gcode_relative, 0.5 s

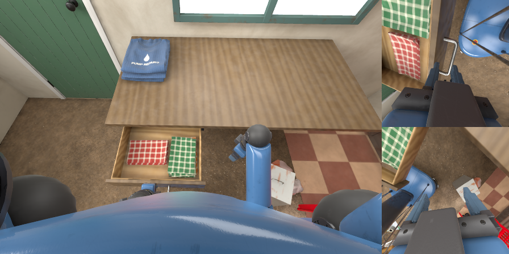R 361 -201 893, 14 0 -99, 70 -71 10, 86. L 189 175 786, 30 1 -95, -95 -2 -30, 31. Base. Camera 95 4 1595, 47 2 -88, 4 -100 0

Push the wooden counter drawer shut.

T1 G91 G1 X-2.4 Y-40.4 Z6.9 A1.6 B0.2 C-11.4 S90.4
T2 G91 G1 X-6.5 Y0.5 Z-22.6 A0.2 B-1.9 C0.0 S30.9
